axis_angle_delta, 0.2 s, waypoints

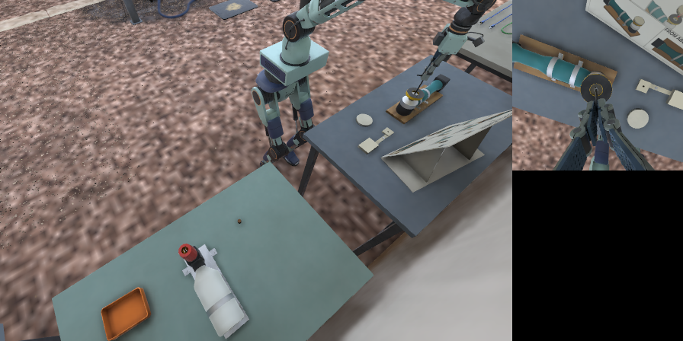R 500 324 1044, 0 -1 -100, 59 -81 0, 4. Base. Camera 780 -755 1690, -43 29 -86, 59 81 -2

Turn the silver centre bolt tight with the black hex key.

position: 0.1 0.3 -0.1; rotation: 0.00 0.00 -1.00 18.5; gripper: 0.0
base: 0.0 0.0 0.0
